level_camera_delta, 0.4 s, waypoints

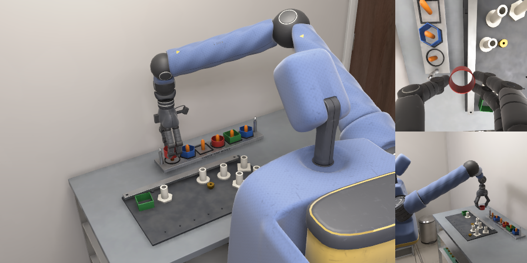R -153 884 1412, 0 100 -2, 40 -2 -92, 47, tips 0 -35 176, 15 35 178, -15 34 178. Base. Camera 1822, -3 50 87, 100 6 0

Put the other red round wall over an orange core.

R495505585501499500485t500510498i500492498m500493498 B500500500
